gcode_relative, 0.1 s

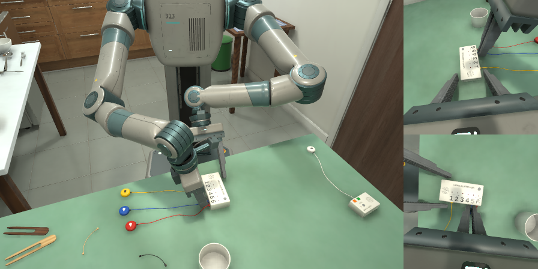R 693 35 782, -5 25 -97, 98 19 0, 7. L 601 66 782, 63 14 -77, 21 -98 -1, 77. Camera 1178 11 1424, -78 4 -63, 5 100 0

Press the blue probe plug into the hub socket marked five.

T1 G91 G1 X0.2 Y-2.6 Z5.9 A0.0 B0.0 C0.0 S8.8
T2 G91 G1 X-2.7 Y-0.9 Z5.3 A0.0 B0.0 C0.0 S90.1
